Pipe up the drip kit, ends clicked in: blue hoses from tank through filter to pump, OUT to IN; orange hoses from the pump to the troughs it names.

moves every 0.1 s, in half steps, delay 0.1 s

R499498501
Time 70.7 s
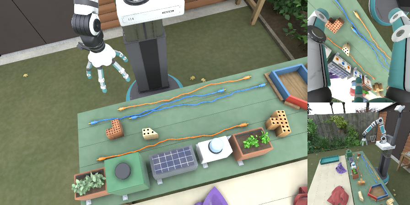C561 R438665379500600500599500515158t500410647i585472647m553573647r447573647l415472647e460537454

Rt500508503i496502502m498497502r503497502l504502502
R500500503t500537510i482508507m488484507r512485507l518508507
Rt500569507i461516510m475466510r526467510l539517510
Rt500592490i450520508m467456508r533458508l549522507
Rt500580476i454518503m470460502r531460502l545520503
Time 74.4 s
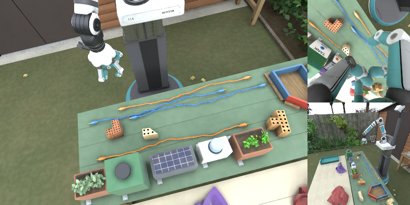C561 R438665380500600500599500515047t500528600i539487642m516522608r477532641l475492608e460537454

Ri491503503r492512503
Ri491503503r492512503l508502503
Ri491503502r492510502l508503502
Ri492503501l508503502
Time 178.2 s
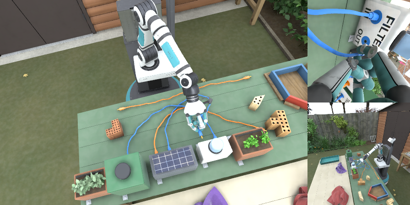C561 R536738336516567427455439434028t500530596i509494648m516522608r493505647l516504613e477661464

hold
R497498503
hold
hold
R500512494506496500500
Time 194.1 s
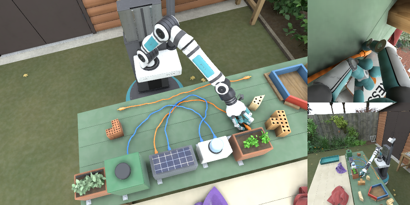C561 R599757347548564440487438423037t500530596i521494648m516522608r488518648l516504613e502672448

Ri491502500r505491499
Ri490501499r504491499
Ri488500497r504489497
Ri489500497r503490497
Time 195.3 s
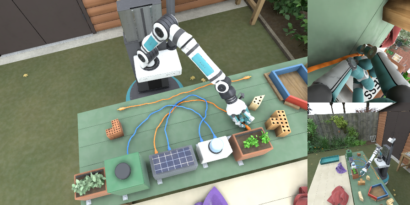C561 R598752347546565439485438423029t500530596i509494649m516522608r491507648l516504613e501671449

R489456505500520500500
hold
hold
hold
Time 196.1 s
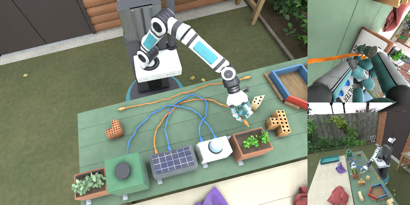C561 R592739351529566431466439428029t500530596i510494648m516522608r492507648l516504613e498668455

R473496492501526501500
R494504467503518500500
R502506470
hold
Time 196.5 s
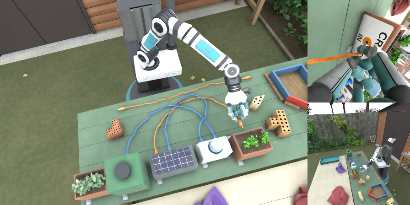C561 R587738348516568428454441434029t500530595i510494648m516522608r492507648l516504613e499668455

hold
hold
hold
hold
R499508496513500505500
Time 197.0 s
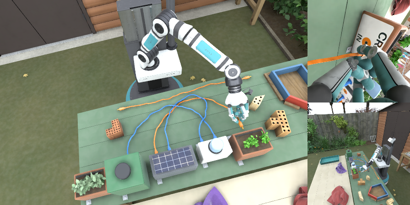C561 R587738347516568428454440434029t500530596i510494648m516522608r492507648l516504613e500669454

R500518489522500506500
R502522487518500505500
R500520492
R500512494501500499500
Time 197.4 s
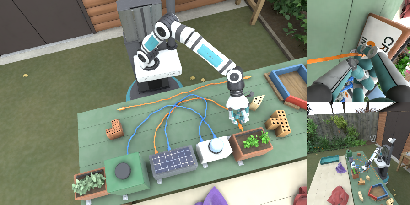C561 R588743345514576437456447427029t500530595i510494648m516522608r492507648l516504613e504672449

R499506493
R500500492
R500498492
R500496492
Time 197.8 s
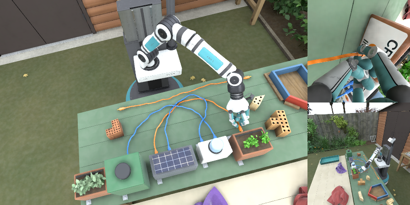C561 R588745343514576437456448427029t500530596i510494648m516522608r492507648l516504613e504673448

R500496489497500500500
R500494489490500498500
R500494492486500497500i498501499r501498499
R500496497489500497500
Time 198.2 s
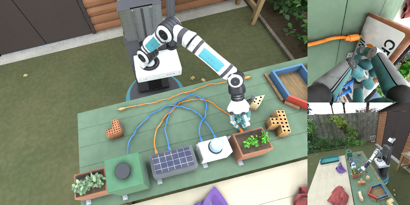C561 R589744340515573433456445430027t500530596i507496647m516522608r494505646l516504613e505673448

R500496500496500498500
hold
hold
R495500510507500502500
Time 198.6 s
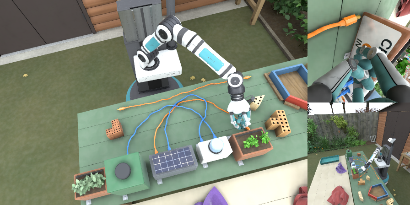C561 R589744340515571431455443431027t500530596i506496647m516522608r494504646l516504613e505673448

R492502518514500503500
R492498524513500502500
R491492525
R494492517500500500500
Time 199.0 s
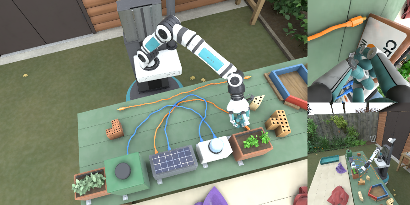C561 R588744344514576437456448427027t500530596i506496647m516522608r494504646l516504613e504672449

hold
R499498501
hold
Ri510499501r496509501
hold
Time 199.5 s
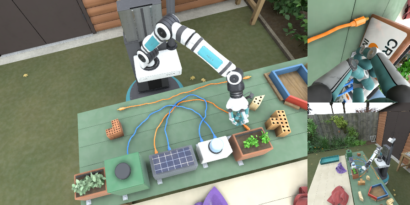C561 R588744345514576436456447427027t500530595i506496647m516522608r494504646l516504613e503672450

Rr496509501
Ri509497500r495508500
Ri509497500r495508500
Ri509497500r495508500
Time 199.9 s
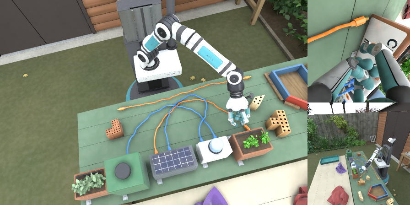C561 R588744345514576436456447427034t500530596i517494647m516522608r489514646l516504613e503672450

Ri508497500r495507500
hold
Rr498503500
Ri502500500
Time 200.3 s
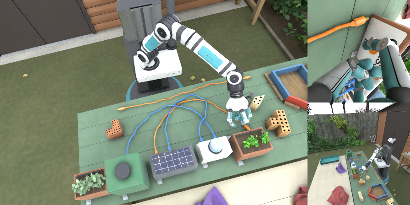C561 R588744345514576436456447427040t500530595i525491647m516522608r484521646l516504613e503672450

hold
hold
R498474513
R498452524500498500500
R506448524496488498500
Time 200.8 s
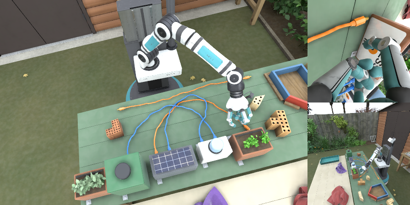C561 R588740347514576436456447427041t500530596i527491647m516522608r483523646l516504613e502670452

R521464516492478497500
R531484504489472497500
R534504495489470494500
R530522494489470494500
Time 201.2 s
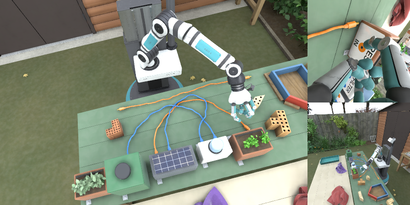C561 R592734349524572435466444425041t500530595i527491647m516522608r483523646l516504613e500669454

R520534495489472494500
R510540499492476494500
R500540500495480494500
R497524503
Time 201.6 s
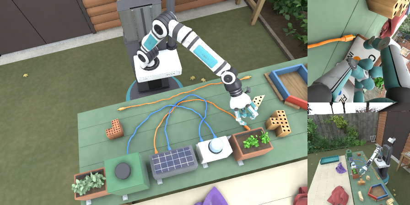C561 R598742348542566437480439423041t500530596i527491647m516522608r483523646l516504613e499669452

R497506503499496499500
hold
hold
R497526500
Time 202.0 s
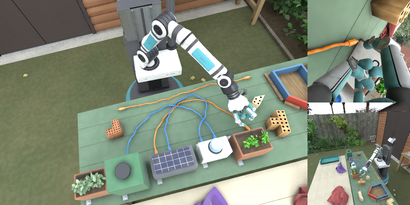C561 R598745348545564438483438423041t500530595i527491647m516522608r483523646l516504613e499669452

R497554497500498500500
R497552497
R497532500
R497518503
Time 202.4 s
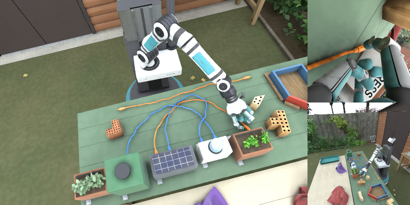C561 R598753347545565439483438423041t500530596i527491647m516522608r483523646l516504613e501671449

R497512503
hold
hold
R499496501
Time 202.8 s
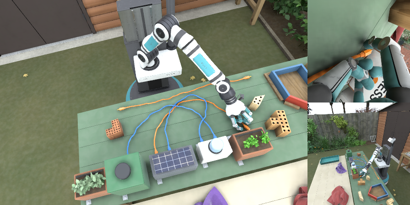C561 R598757347545565439483438423041t500530595i527491647m516522608r483523646l516504613e502672449

hold
Ri490503500r506492501
Ri491503501
Ri491503501
Ri490503499r505492500
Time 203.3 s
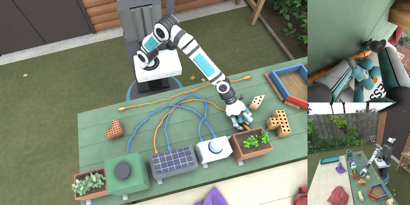C561 R598757347545565438483438423036t500530596i521494648m516522608r488518648l516504613e502672449

Ri491502499r505492499
Ri490501499r504491499
Ri490501499r504490498
Ri488501497r505488496
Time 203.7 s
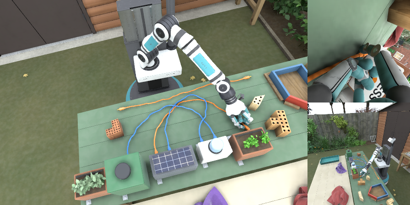C561 R598756347545564438483438423031t500530595i513496648m516522608r492512648l516504613e502672449

Ri490500497r503490496
Ri492499497r502491497
Rr502493497
hold
Rr501494497
R497502503i493499497
R496486507501504501500r501495498
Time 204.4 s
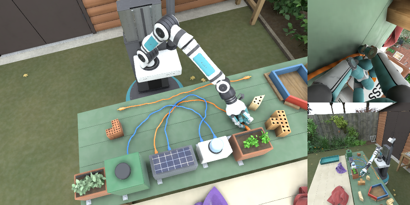C561 R598756347546564438483438423029t500530596i511496649m516522608r493508648l516504613e502672449

R494464511501510501500
R492442515501522501500r503497498
R485434517501532501500r504499498
R474436513503538500500
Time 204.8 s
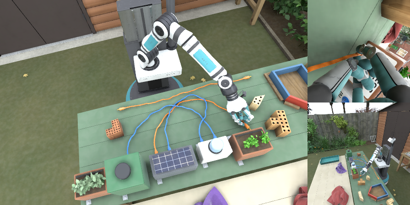C561 R597747350537565434475439425029t500530595i508493649m516522608r491506648l516504613e500669453

R462448506504538502500
R461466490501532501500
R468484478501524501500
R481494482501514501500
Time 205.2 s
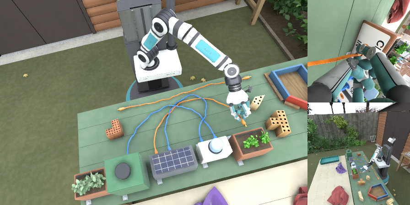C561 R590739350521567428458440432029t500530596i508493649m516522608r492506648l516504613e500668455

R492498494
hold
hold
R499508496504500502500
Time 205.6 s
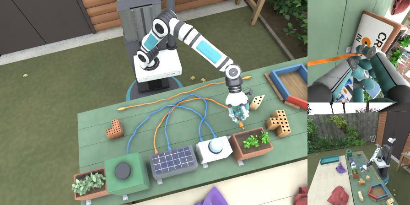C561 R587738347516567428454440434029t500530595i508493649m516522608r492506648l516504613e500669454

R500518492508498500500
R500524489
R499520490
R502512493500500500500
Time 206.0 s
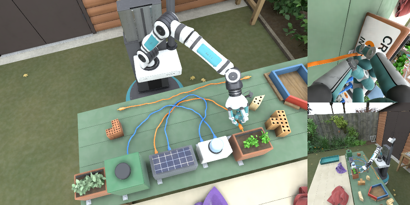C561 R588743345516570431455443432029t500530596i508493649m516522608r492507648l516504613e502671451

R500506494
R499502493
R500498492
R500496492
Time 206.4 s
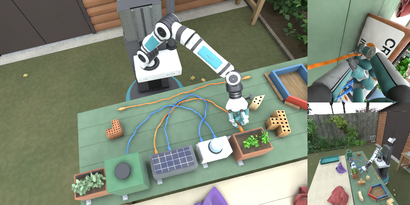C561 R588744343516570431455443432029t500530595i508493649m516522608r492507648l516504613e503672450

R500496492
hold
R499496499
hold
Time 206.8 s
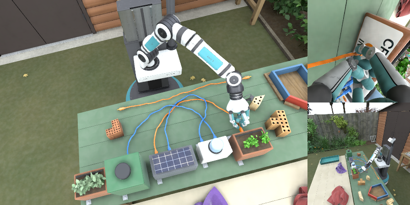C561 R589744342516570431455443432029t500530596i507492648m516522608r491506648l516504613e504672449

hold
R499496493494500500500
R500494489490500498500
R500496492
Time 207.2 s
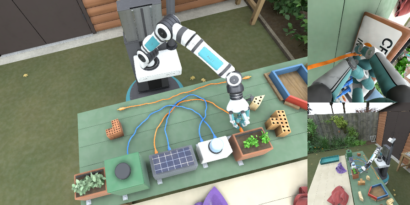C561 R589744341516569429455441433029t500530596i506491648m516522608r490504647l516504613e504673449

Ri499505499r505502499
R499498496499500499500r506502500
hold
Ri500505500
R500498494
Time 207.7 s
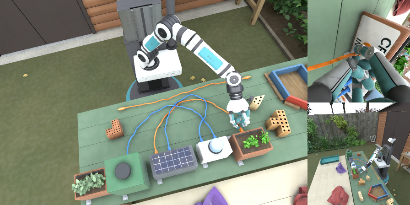C561 R589743340516567428454440434029t500530596i505490647m516522608r490504647l516504613e504672449

R500498486493500498500
R501496480489500497500
R501496480489500497500
R502496479489500497500
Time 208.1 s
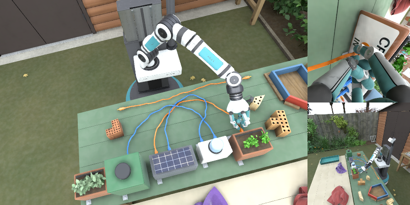C561 R589743339517564425454438436029t500530596i505488647m516522608r489502647l516504613e504673449

R502498476i502509501r507506501
R502498476i502509501r508506501
R501500477
hold
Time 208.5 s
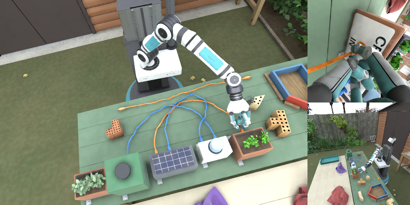C561 R589742338517561423453436439032t500530595i501484646m516522608r486498645l516504613e505673449

R501500480
R499496484
hold
hold
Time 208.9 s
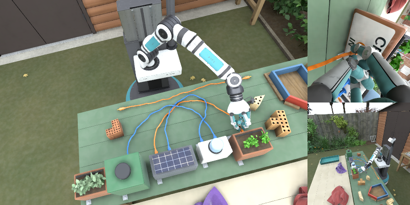C561 R590742337517561423453436439031t500530596i502484646m516522608r486497645l516504613e505673448

R499500493
R496504501500500500500
R494508508503500500500
R495508513503500500500
R495504513504500502500i498506499r505502500
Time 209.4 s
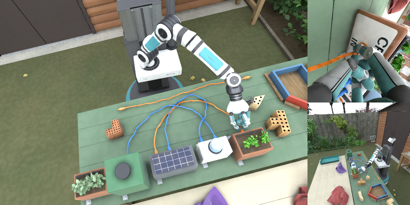C561 R589743338517562424453437438029t500530595i506489648m516522608r490502647l516504613e504673449

R497502511i495502497r503498498
R497500508i493500496r502494497
Ri492499496r501491496
Ri491500496r502490496
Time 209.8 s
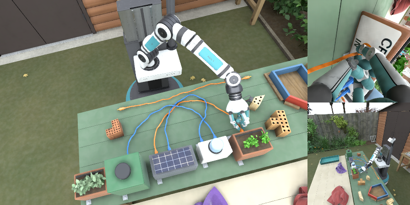C561 R589744340517564425454438437028t500530596i508492649m516522608r493506648l516504613e504672450

Ri490500496
Ri505498501r496505501
Ri509498501r495508501
Ri510499501r496509501
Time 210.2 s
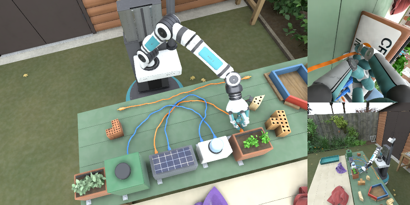C561 R589744340517564425454438437029t500530595i508490649m516522608r491505648l516504613e504672450

Ri510500501r496509501
Ri510501500r496509500
Ri510501500r496509500
Ri510500500r496509500
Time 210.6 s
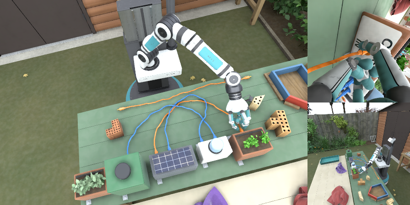C561 R589745340517564425454438437036t500530596i520490650m516522608r486515648l516504613e504672450

Ri508500499r497506499
Ri504500498r498504498
Ri501501497
Rr500501499
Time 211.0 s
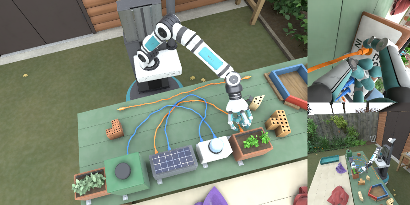C561 R589744340517564425454438437040t500530595i528491648m516522608r483522647l516504613e504672450

hold
hold
R497470520501498499500
R495446538501494499500
R498444554500482500500
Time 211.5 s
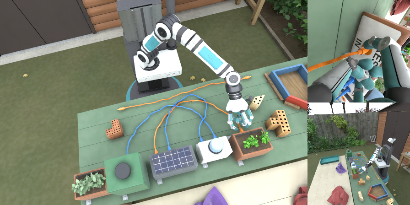C561 R589743342518564426454438436041t500530596i527491647m516522608r483523646l516504613e503671451

R504462560500468500500
R508478564500462500500
R512488565500462500500
R516494567500462500500
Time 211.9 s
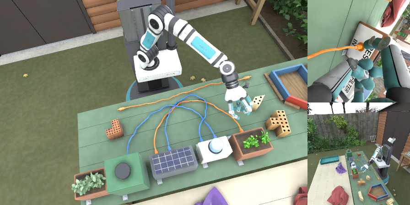C561 R591734357535564432471438427041t500530595i527491647m516522608r483523646l516504613e491664461

R516496567500462500500
R516498567501462499500
R516500567503462500500
R516500561500464500500
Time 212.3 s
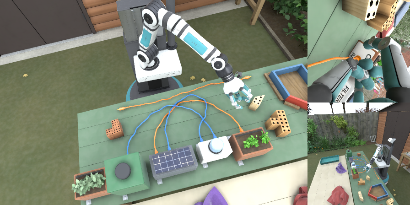C561 R595733370551564443490438422041t500530596i527491647m516522608r483523646l516504613e486662466

R515500557500466500500
R514500556500468500500
R514498558500466500500
R515498560500464500500
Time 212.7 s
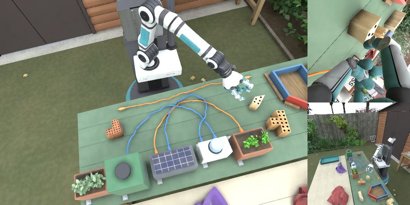C561 R599734383564564457510438422041t500530595i527491647m516522608r483523646l516504613e483661469

R518498563501464499500
R518500566501462499500
R519498567500460500500
R519498567500460500500
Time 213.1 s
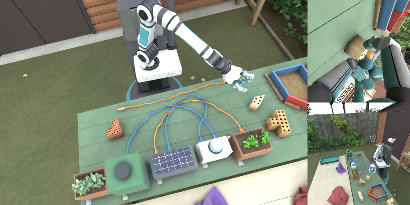C561 R603734397573564476530438427041t500530596i527491647m516522608r483523646l516504613e481660470

R518500566500460500500
R518506566500462500500
R518514563500462500500
R515526554501462499500
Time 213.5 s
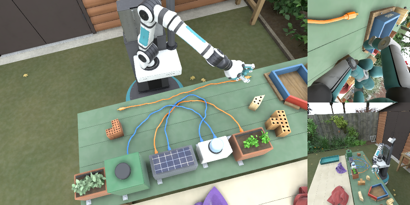C561 R609735414577564501553438442041t500530596i527491647m516522608r483523646l516504613e483661469

R510542537501468499500
R505548520500476500500
R501528507500486500500
hold
